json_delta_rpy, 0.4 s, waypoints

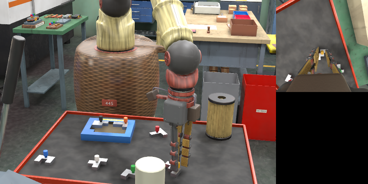R 727 277 35, 0 0 -100, 91 -41 0, 25. Camera 1613 264 559, -93 -10 -35, -11 99 1

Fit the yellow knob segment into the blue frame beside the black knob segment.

{"arm": {"position": {"x": -0.3, "y": -0.9, "z": -1.3}, "rotation": {"roll": 0.0, "pitch": -0.4, "yaw": 0.0}, "grip": 0.00}}
